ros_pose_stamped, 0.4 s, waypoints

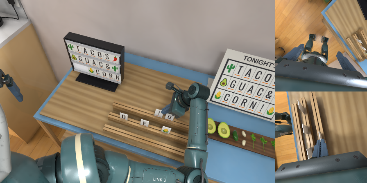R 262 -563 125, 26 37 -89, 82 -58 0, 1. L 289 -7 380, 0 0 -100, 0 -100 0, 110. Base. Camera -98 -272 832, 56 -23 -80, -30 -95 7
right_pose: {position: {x: 0.2617, y: -0.5627, z: 0.1254}, orientation: {x: -0.864, y: -0.447, z: -0.206, w: 0.107}}
right_gripper: {position: 0.0012}
left_pose: {position: {x: 0.2886, y: -0.0074, z: 0.3795}, orientation: {x: 1.000, y: 0.001, z: 0.000, w: 0.001}}
left_gripper: {position: 0.1100}
base: {forward: 0.0000, left: 0.0000, turn_left: 0.000}

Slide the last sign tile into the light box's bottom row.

right_pose: {position: {x: 0.3234, y: -0.5491, z: 0.1492}, orientation: {x: -0.864, y: -0.447, z: -0.206, w: 0.106}}
right_gripper: {position: 0.0002}
left_pose: {position: {x: 0.2886, y: -0.0072, z: 0.3795}, orientation: {x: 1.000, y: 0.001, z: 0.000, w: 0.001}}
base: {forward: 0.0001, left: 0.0001, turn_left: 0.000}
